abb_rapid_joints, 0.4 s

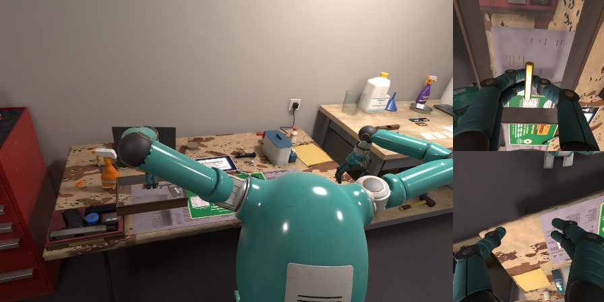R joints 124 107 -88 132 107 -86 -40, 371 -326 191, 0 0 -100, 0 100 0, 76, tips 0 -47 146, 12 46 147, -12 46 147. L joints 73 137 -71 118 -63 64 15, 301 537 158, 1 1 -100, 96 28 1, 1, tips 0 11 144, 12 -8 145, -12 -8 146. Torso joints 384. Base. Camera -619 315 943, 84 -7 -54, -2 -100 9
T_ROB_R: MoveAbsJ [124.2,106.8,-88.5,131.6,106.8,-86.0,-39.6], vmax, fine, tool0;
T_ROB_R: g_MoveTo 75.5;
T_ROB_R: Set_thumb [0.0,-46.9,145.5];
T_ROB_R: Set_index [11.5,45.6,146.6];
T_ROB_R: Set_middle [-11.5,45.8,146.6];
T_ROB_L: MoveAbsJ [72.9,137.4,-70.5,117.6,-63.1,63.5,15.0], vmax, fine, tool0;
T_ROB_L: g_MoveTo 1.4;
T_ROB_L: Set_thumb [0.0,10.5,144.2];
T_ROB_L: Set_index [11.5,-8.1,145.4];
T_ROB_L: Set_middle [-11.5,-7.8,145.6];
Set_torso [383.7];
Set_base [0.0,0.0,0.0];

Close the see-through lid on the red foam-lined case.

T_ROB_R: MoveAbsJ [123.9,106.7,-88.8,131.6,106.5,-85.7,-39.6], vmax, fine, tool0;
T_ROB_R: g_MoveTo 75.9;
T_ROB_R: Set_thumb [0.0,-47.1,145.5];
T_ROB_R: Set_index [11.5,45.1,147.2];
T_ROB_R: Set_middle [-11.5,45.9,146.7];
T_ROB_L: MoveAbsJ [76.2,138.2,-82.5,103.0,-59.3,65.0,-4.5], vmax, fine, tool0;
T_ROB_L: g_MoveTo 0.0;
T_ROB_L: Set_thumb [0.0,-12.2,131.3];
T_ROB_L: Set_index [11.5,11.6,135.4];
T_ROB_L: Set_middle [-11.5,10.0,137.4];
Set_torso [385.4];
Set_base [0.0,0.1,0.0];
